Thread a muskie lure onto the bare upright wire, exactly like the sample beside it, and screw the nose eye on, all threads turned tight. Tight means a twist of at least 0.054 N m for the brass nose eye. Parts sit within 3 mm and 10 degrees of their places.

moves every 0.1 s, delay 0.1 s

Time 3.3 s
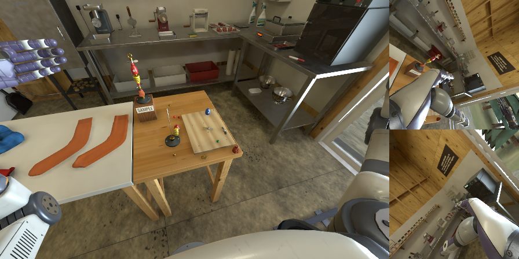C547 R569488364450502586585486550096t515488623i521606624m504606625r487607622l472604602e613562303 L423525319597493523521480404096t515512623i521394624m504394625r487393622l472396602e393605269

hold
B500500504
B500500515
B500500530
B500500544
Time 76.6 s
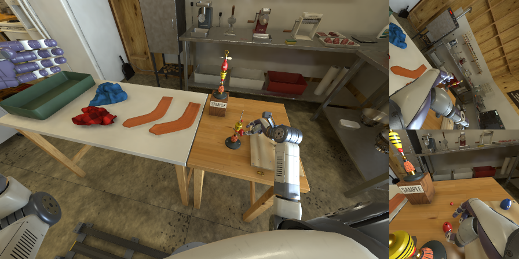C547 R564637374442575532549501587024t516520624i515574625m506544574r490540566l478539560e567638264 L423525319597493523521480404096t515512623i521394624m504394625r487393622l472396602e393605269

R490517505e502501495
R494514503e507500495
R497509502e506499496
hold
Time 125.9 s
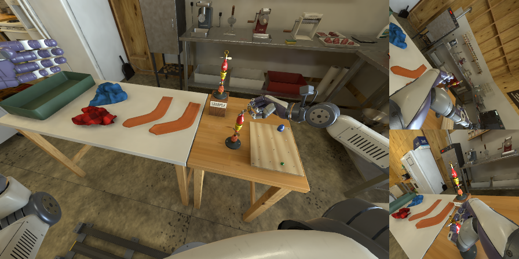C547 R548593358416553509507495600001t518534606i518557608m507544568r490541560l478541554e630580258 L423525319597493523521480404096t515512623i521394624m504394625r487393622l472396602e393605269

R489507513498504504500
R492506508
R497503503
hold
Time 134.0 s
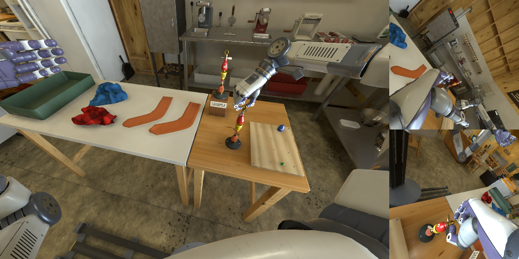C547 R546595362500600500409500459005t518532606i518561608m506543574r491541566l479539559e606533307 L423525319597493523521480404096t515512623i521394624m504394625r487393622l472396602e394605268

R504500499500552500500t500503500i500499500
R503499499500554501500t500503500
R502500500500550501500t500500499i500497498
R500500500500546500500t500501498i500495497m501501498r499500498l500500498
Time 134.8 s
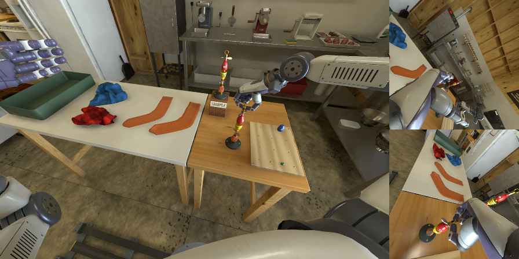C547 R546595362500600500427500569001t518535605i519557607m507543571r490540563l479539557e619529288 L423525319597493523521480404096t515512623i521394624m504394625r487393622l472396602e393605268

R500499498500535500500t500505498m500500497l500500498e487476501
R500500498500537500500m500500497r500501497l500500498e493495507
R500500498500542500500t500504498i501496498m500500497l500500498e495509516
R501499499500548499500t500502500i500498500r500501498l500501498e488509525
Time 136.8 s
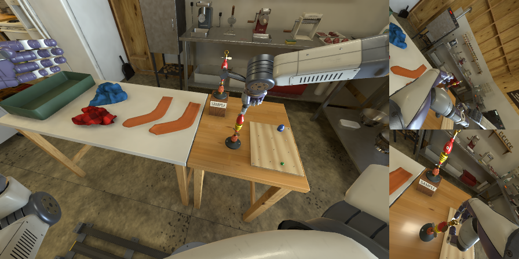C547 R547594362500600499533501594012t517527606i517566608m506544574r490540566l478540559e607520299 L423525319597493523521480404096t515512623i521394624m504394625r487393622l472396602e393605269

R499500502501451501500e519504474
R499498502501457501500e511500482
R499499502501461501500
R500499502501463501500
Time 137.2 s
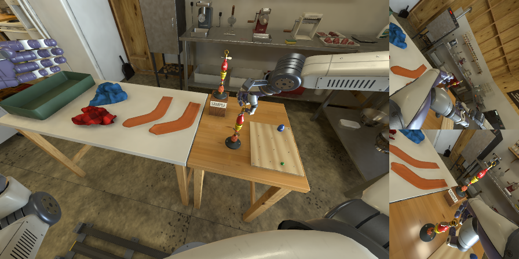C547 R547594362501600499463501593014t517527606i517568608m506544574r490540566l479539559e617525288 L423525319597493523521480404096t515512623i521394624m504394625r487393622l472396602e393605269

R500500502500463501500
R500500501500463500500
R499500501500461500500
R499500500500458500500
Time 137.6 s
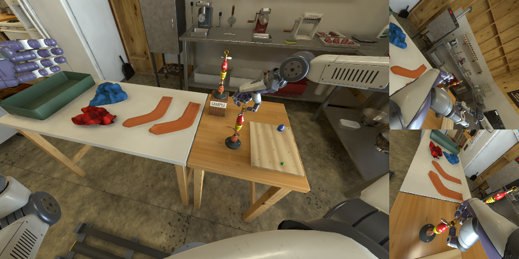C547 R546594362500600500426500567014t517527606i517568608m506544574r490540566l479539559e619532289 L423525319597493523521480404096t515512623i521394624m504394625r487393622l472396602e393605269

R498500500500455501500t500501500i500499500
R498500500500449501500t500505500i501490500
R498500500500444500500i500492500
R497500500500451501500i500495500
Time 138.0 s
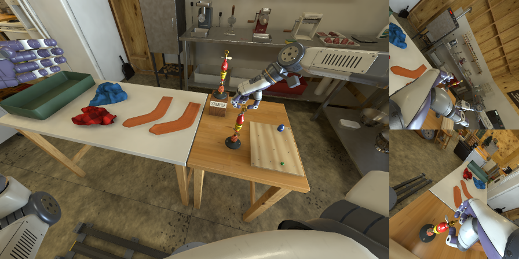C547 R546594362500600500400500504011t517528606i518565608m506544574r490540566l479539559e614534298 L423525319597493523521480404096t515512623i521394624m504394625r487393622l472396602e393605269

R497500500500468501500i500497500
R500500500500499500500t500501500
R503500500500533499500t500502500
R504500499500552499500t500504500
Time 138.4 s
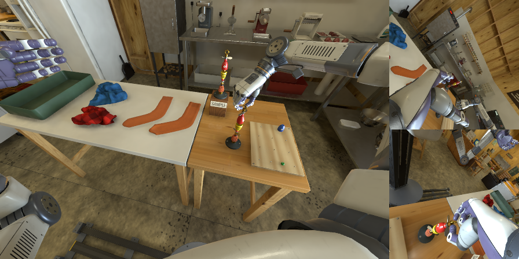C547 R545594362500600500408500461004t517532606i518559608m506543574r490540566l479539559e607533306 L423525319597493523521480404096t515512623i521394624m504394625r487393622l472396602e394605268

R503500499500554500500t500501500i500498499
R501500500501550500500t501502498i501495497m500500498r500500498l500500499
R500500501501546500500t501504497i501493496m501500497r500500497l500500497
R500499500501541501500m500500497r500500497
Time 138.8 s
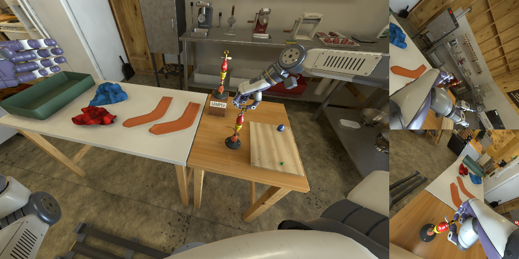C547 R546594363501600499405501532001t517534606i518558608m506543574r490540565l479540559e617534294 L423525319597493523521480404096t515512623i521394624m504394625r487393622l472396602e393605269

R501499499501539501500t500505499i501494498m500500497r500500497l501500497e500478486
R501498498501537500500m500500497r500500497
R500498498500537500500m500500497r500500497l500500498
R499499498500536500500t501502499m500500497r500500497l500500498e486474501
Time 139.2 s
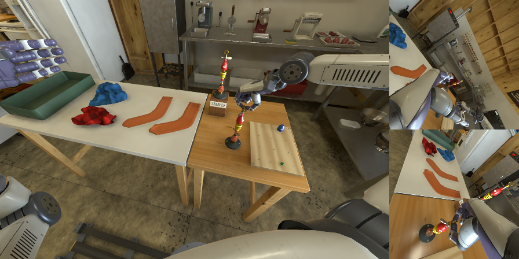C547 R546595363500600500432500573000t517537605i519556607m506543570r490540562l479540556e618526287 L423525319597493523521480404096t515512623i521394624m504394625r487393622l472396602e393605268

R499500497500537499500t501501499i501496498m500500497l500500498e493494507
R499500497500542499500t501500500i501497499m500501498r499501499l500501499e494508516
R500500498500547499500t501499500i500499499m500501500r499502500l500501500e488508524
R500500498500554499500i500499500m500500502r500501502l500500502e473492531
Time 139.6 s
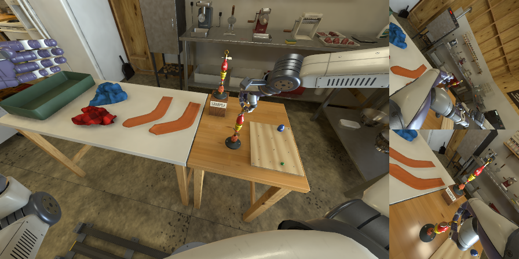C547 R547594362500600499485501599000t518537605i519555608m506544566r490540559l479540553e614521290 L423525319597493523521480404096t515512623i521394624m504394625r487393622l472396602e393605269

R499500498500559499500m500499504r500500503
R498500498501562499500t500499501r500500503l501499503
R498500498500563499500r500500502l500500502
R498500499500534499500i500500499r500500501l500500501
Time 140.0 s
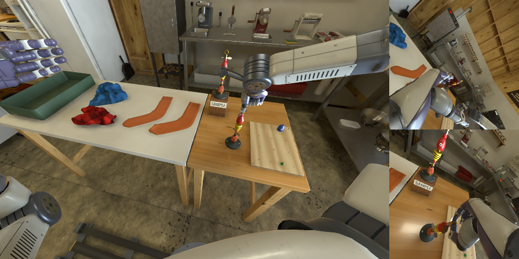C547 R547594361499600500561501579000t518536606i519555608m506543569r490541561l479540556e599515303 L423525319597493523521480404096t515512623i521394624m504394625r487393622l472396602e393605269

R499500500500486499500t500501499i500500499m500500498r500500498l500500498
R502500501500452500500t500498499i500502499r500500498l500500498
R504500500500440500500t500496500i499504500e557528467
R502500501500441500500t500490501i499512500m500500502r500500502l500500502e556536466
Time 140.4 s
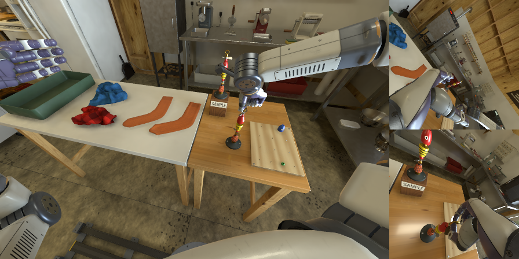C547 R547594361500600500561500579000t518535606i519556607m506543568r490541561l478540555e599514303 L423525319597493523521480404096t515512623i521394624m504394625r487393622l472396602e394605268

R499500502500444500500t500493501i499510500m500501503l501499502e542528468
R499500502500449500500i499507500m500500505l501499503e528516472
R499499501501455501500m500500504r500500502e519512479
R499499501501459501500m500500503r500500502l500500502
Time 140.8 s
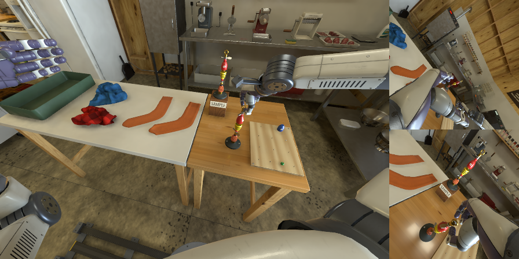C547 R547595362501600499487501599013t518527606i518567607m506544571r490541563l479539557e615524291 L423525319597493523521480404096t515512623i521394624m504394625r487393622l472396602e393605268

R500499502501461501500r500500502
R500500503500462501500r500500502l500500501
R499500502500462501500
R499500501500461500500
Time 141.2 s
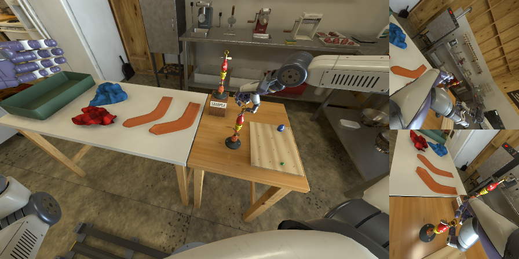C547 R546594362500600500437501577014t518527607i517568607m506544574r490540565l479539559e619530288 L423525319597493523521480404096t515512623i521394624m504394625r487393622l472396602e393605269

R499500500501459500500
R499500500500455500500
R498500500500452501500t500505500i501493501
R497500500500446501500i501490501
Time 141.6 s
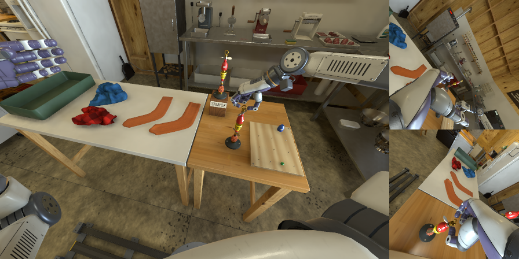C547 R546594363501600500405501530014t518527607i517568607m506544574r490540566l479539559e617534294 L423525319597493523521480404096t515512623i521394624m504394625r487393622l472396602e393605269

R497500500500445501500i501495500
R498500500500459500500i500498499
Rt500501500i500500499
R501500499500517499500t500502500
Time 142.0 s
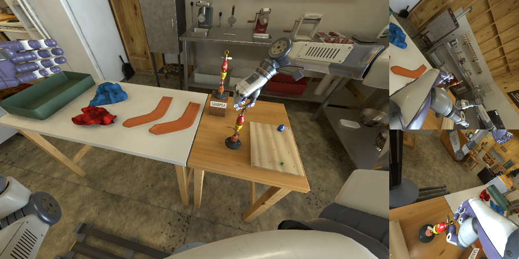C547 R545594362499600500406500467005t518531607i518560608m506544574r490540566l479539559e607534306 L423525319597493523521480404096t515512623i521394624m504394625r487393622l472396602e393605268

R503500499500545500500t500504500
R503500500500555500500t500500499i500499499
R502500500500552501500t501502498i501496498m500500499r500500499l500500499
R500500500500548500500t501504497i501493497m500500497r500500497l501500497
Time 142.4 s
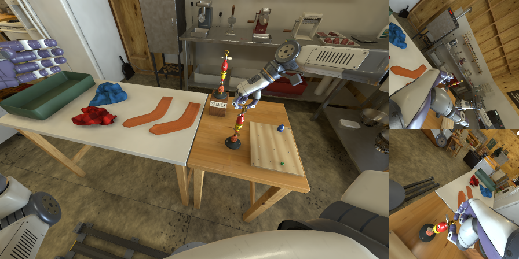C547 R546595363501600500400501506003t517534607i518561608m506544574r490540566l479539559e614534298 L423525319597493523521480404096t515512623i521394624m504394625r487393622l472396602e393605269

R500499499501544500500
R501498499501540500500t501505498m500500497r500500497l501501497
R501498499501538501500t500505498m500500497r500500497l501501497
R500498499501538500500i501495498m500500497
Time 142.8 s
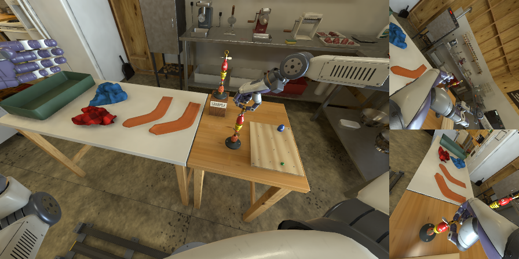C547 R546595362501600499418501558001t518535605i519557607m506544571r490540563l479539557e619531289 L423525319597493523521480404096t515512623i521394624m504394625r487393622l472396602e393605268

R499498499501537500500m500500497r500500497l500500498
R499499499501536500500t500505498m500500497l500500498e489483504
R499499498500540500500i501495498m500500497r500501497e494503512
R499499498500546500500t500505498m500500497l500501498e492511521
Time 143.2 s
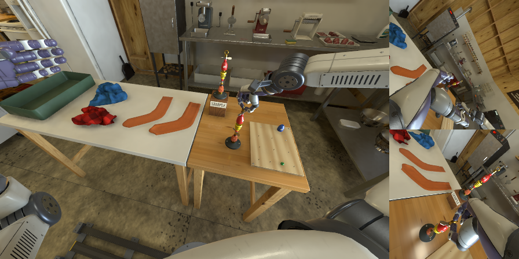C547 R547595362500600500464500593000t518536606i519557607m507544567r491540559l479540553e616521288 L423525319597493523521480404096t515512623i521394624m504394625r487393622l472396602e393605269

R500499499500552500500t500503499m500501498e479498529
R500499500500557499500t500501500i500499501r499501499
R498499500500561499500i500500501m500501501r499501500l500501501
R498500499500564499500m500500502r499501501l500500502e441475537
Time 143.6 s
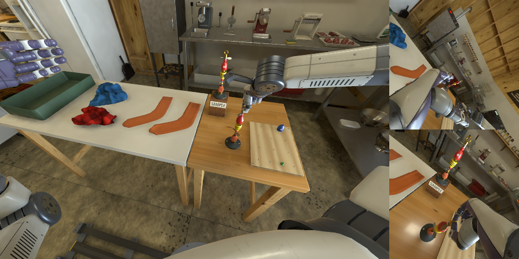C547 R547595362499600499523501597000t518539605i519553606m507544564r491541557l479541551e607520298 L423525319597493523521480404096t515512623i521394624m504394625r487393622l472396602e393605269

R498500499500557499500m500499503r500500503l500499503
R498500499500534499500t501500501i500501501m500499504r500499503l500499503
R499500500m500500504r500499503l501499503
Rt501499501m500500504r500499503
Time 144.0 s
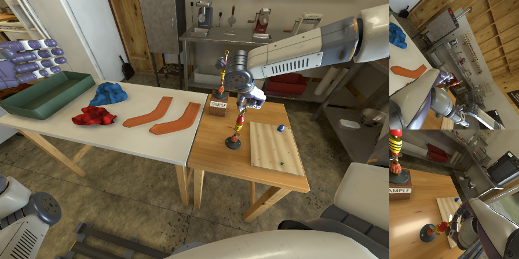C547 R547595361499600500587500550000t517539605i519553607m507544566r490542559l478540554e589513309 L423525319597493523521480404096t515512623i521394624m504394625r487393622l472396602e393605269

Ri499501500l501500502
Rm500500502r500500502
Rl500500501
R500500500499493500500t501499500m500500501r500500501l500500501
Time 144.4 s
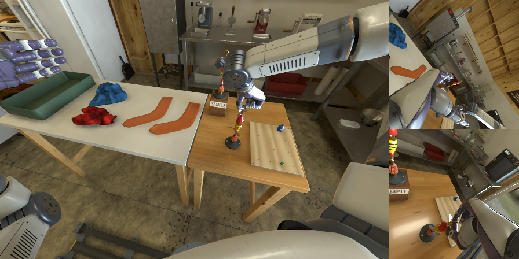C547 R546594361500600500589500546000t517538606i519554607m507544571r490541563l479540557e589513310 L423525319597493523521480404096t515512623i521394624m504394625r487393622l472396602e393605269

R501501501499472500500t501496501i500504501m500500502r500500501
R502501502500451500500t501491502i499510501r500500502l500500502
R502501501500441500500t500489502i498512500m499500502e556525468
R501500500500440500500t500492500
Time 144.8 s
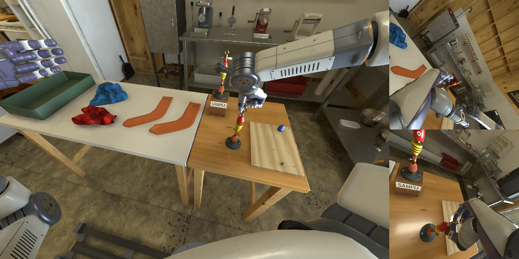C547 R547595361500600499567501574002t518534607i519559608m507544573r490541564l479540558e597515305 L423525319597493523521480404096t515512623i521394624m504394625r487393622l472396602e394605268

R500500501501441500500m500500501e548532465
R499500502501444501500e532515467
R499499502501452501500e518503475
R500498502501459501500e512503483
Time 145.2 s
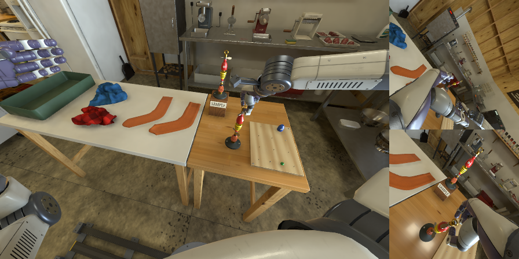C547 R546595362501600499501501600014t517527607i517567607m506543574r490541566l478540559e615525292 L423525319597493523521480404096t515512623i521394624m504394625r487393622l472396602e393605269

R500499501501462501500
R500500502500463501500
R500500502500463501500
R499500501500462500500
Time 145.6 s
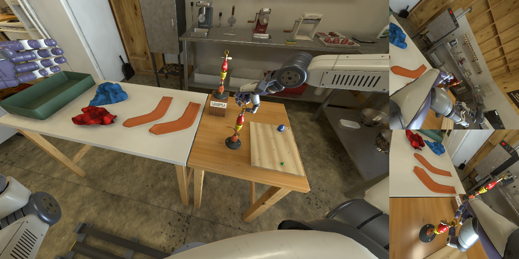C547 R546594362500600500440500580014t518527607i517567607m506544574r490541566l478540559e619528287 L423525319597493523521480404096t515512623i521394624m504394625r487393622l472396602e393605269

R499500500501461500500
R498500500500457500500
R499500500500454500500t500503499i500498500
R498500500500449500500t500505499i501490500
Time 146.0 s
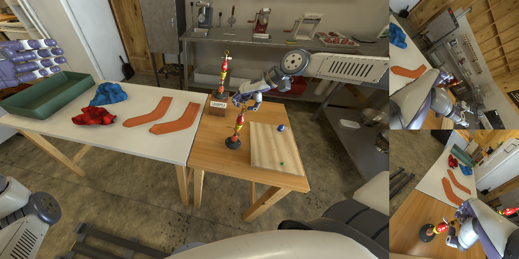C547 R546594363501600500407501536014t518526607i517567607m506544574r490541566l478540559e618534293 L423525319597493523521480404096t515512623i521394624m504394625r487393622l472396602e393605269

R498500500500444501500t500505500i501495500
R497500500500452501500i501495500
R497500500500470500500i500497500
R500500500500503499500t500501500
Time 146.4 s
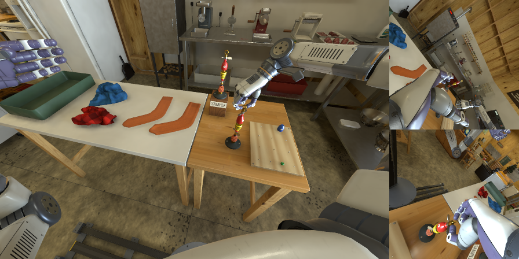C547 R546594362500600500404500473006t518531606i518561608m506544574r490541566l478540559e607533305 L423525319597493523521480404096t515512623i521394624m504394625r487393622l472396602e393605269

R503500500500536499500t500503500i500498500
R504500499500553500500t500504500
R503500499500554501500t500501499i500497499m500500499
R501500500500550501500t500502498i501495498m500500497r500500498l501500498
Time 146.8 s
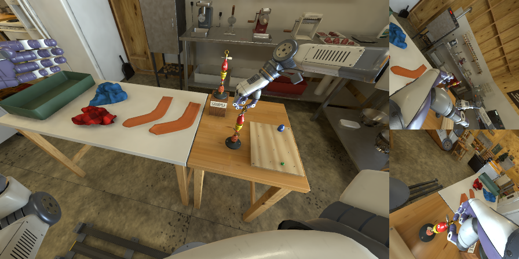C547 R546595363501600500401501488002t518534607i518559608m506544574r490541566l478540559e613533299 L423525319597493523521480404096t515512623i521394624m504394625r487393622l472396602e393605268

R500500500501545500500t501504497i502493496r500500497
R500500500501540500500i501494497m500500497l501500497
R501499499501538500500t501504498i501494497m500500497r500500497e500477486
R500498498501537500500i500496498m500500497r500500497l500500498
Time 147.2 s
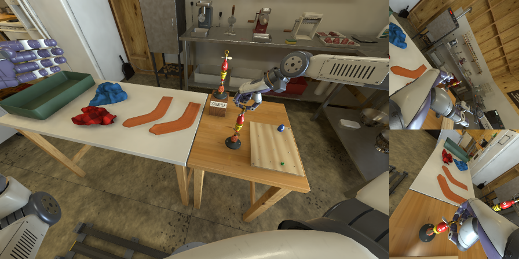C547 R546595363501600500419501559000t517536605i519556607m507544571r490541563l479540557e619531289 L423525319597493523521480404096t515512623i521394624m504394625r487393622l472396602e393605268

R500498498501536500500t500502500i500497499m500500497l500500498
R499499498500536500500t500501500m500500497r500500497l500500498e487475500
R499499497500537500500t500500501i500498499r500501498l500501498e492494507
R499500497500542500500t501499500m500501500r500501500l500501500e494508516
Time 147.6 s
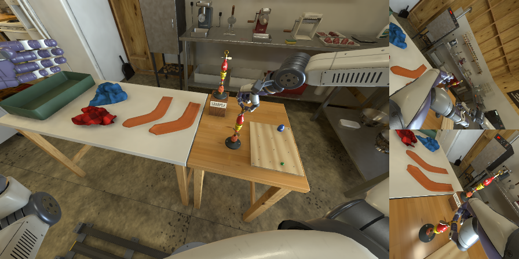C547 R547595362500600500458500591000t517537605i519556608m507544567r490541560l479540554e615520287 L423525319597493523521480404096t515512623i521394624m504394625r487393622l472396602e393605269

R500500498501548500500i500499499m500500502r500501502l500500501e489509524
R500500499501554499500t501499500m500500503r500500503l501499502e472493532
R499500499500560499500i500499500m500500503l501499502
R498500499500562499500t500500501i500503501m500500506r500499505l500499504
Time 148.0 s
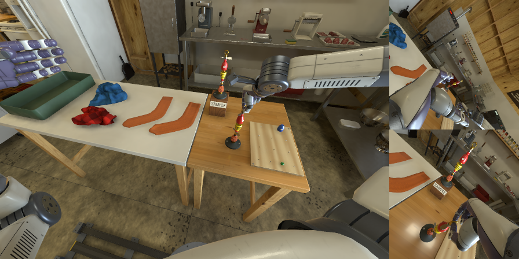C547 R547595362499600500512501599000t518536606i519555607m507544567r490541560l478540554e609521296 L423525319597493523521480404096t515512623i521394624m504394625r487393622l472396602e393605269

R498499498500563499500i500504501r500498503l500499504
R499500499500533499500t499491502i498513500r500499503l500500502e473496519
R500500501500486499500t500489501l500500501
R503501501500452500500t500491501i499507499
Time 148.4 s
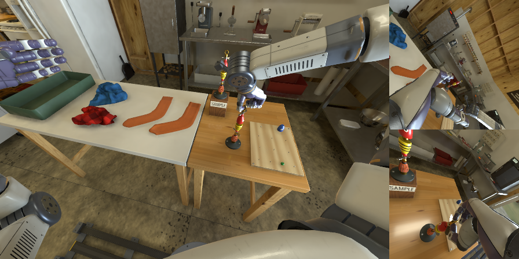C547 R547594361500600500582500558002t517535607i519559608m507544573r490540565l479539559e591513308 L423525319597493523521480404096t515512623i521394624m504394625r487393622l472396602e393605269

R503500500500439501500t500498499i500501500m499500501
R501500501500439500500
R499500502500442500500e542527466
R498500503501448500500e526511471
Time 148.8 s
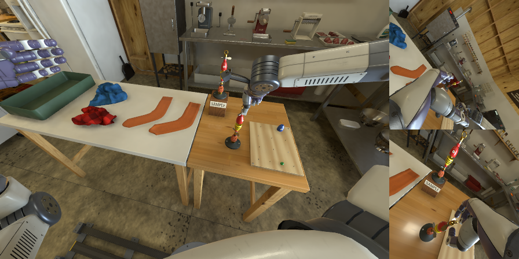C547 R547595362500600499522501598015t517526607i517568608m506543574r490540566l478539559e609522297 L423525319597493523521480404096t515512623i521394624m504394625r487393622l472396602e393605269

R499499502501454501500e515502478
R500498501501460501500
R500499501501462501500
R500500502500463501500
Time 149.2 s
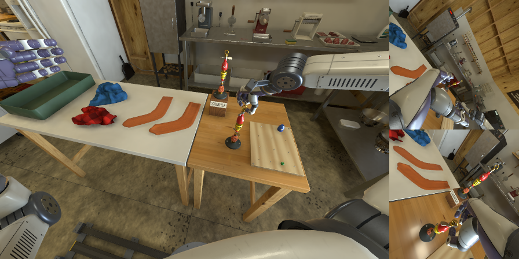C547 R547595362501600500463501593015t517526607i517568608m506543574r490540566l478539559e618525288 L423525319597493523521480404096t515512623i521394624m504394625r487393622l472396602e393605269

R499500502500462501500
R499500502500462500500
R499500501501460500500
R499500500500456500500
